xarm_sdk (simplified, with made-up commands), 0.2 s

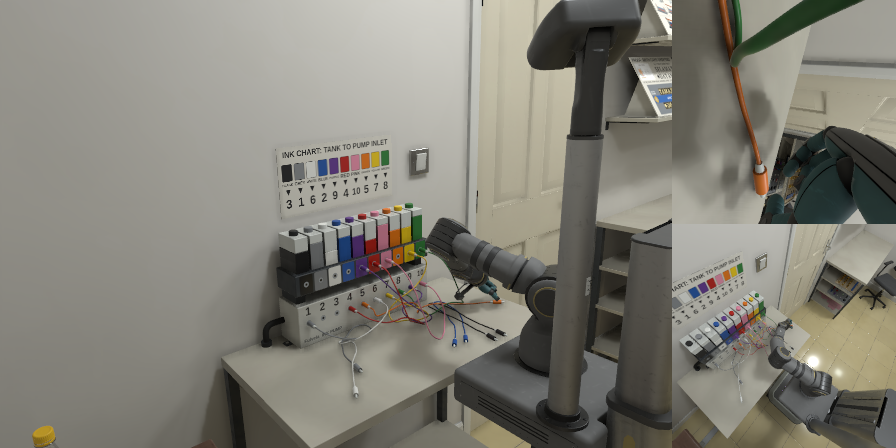R 432 -324 24, -50 -50 -71, 72 -70 -1, 12, tips 14 22 90, 14 57 91, 5 36 63. Base. Camera -467 935 696, 79 -56 -26, -59 -81 -5
arm.set_servo_cartesian([431.8, -324.4, 24.1, -179.4, 45.1, 46.3])
arm.set_gripper_position(124)
arm.move_thumb(13.8, 22.2, 90.1)
arm.move_index(14.3, 56.8, 91.4)
arm.move_middle(5.5, 36.4, 62.8)
base.move(0.0, 0.0, 0.0)

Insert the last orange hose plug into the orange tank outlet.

arm.set_servo_cartesian([432.3, -324.7, 23.2, -179.8, 45.3, 46.0])
arm.move_thumb(13.8, 22.4, 90.1)
arm.move_index(14.2, 56.7, 91.4)
arm.move_middle(5.5, 36.4, 62.7)
